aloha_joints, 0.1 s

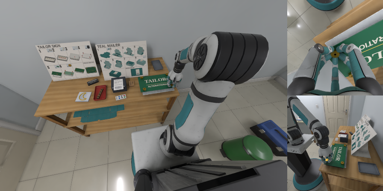R joints 21 11 117 0 52 -25, 479 -164 869, 0 0 -100, 100 7 0, 20, tips 0 -18 146, 18 -6 146, 10 15 146, -10 14 146, -17 -4 147. Torso joints 533. Base. Head -11 55. Camera 13 171 1468, 56 -11 -82, -20 -98 0
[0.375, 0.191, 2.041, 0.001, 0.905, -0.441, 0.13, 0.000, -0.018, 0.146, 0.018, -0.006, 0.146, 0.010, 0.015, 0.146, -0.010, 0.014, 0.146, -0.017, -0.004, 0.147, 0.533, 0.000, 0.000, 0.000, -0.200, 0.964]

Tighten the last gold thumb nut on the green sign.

[0.374, 0.189, 2.044, -0.001, 0.906, 0.023, 0.04, 0.000, -0.010, 0.143, 0.008, -0.002, 0.141, 0.004, 0.006, 0.141, -0.003, 0.004, 0.140, -0.003, -0.002, 0.140, 0.533, 0.000, 0.000, 0.000, -0.200, 0.964]
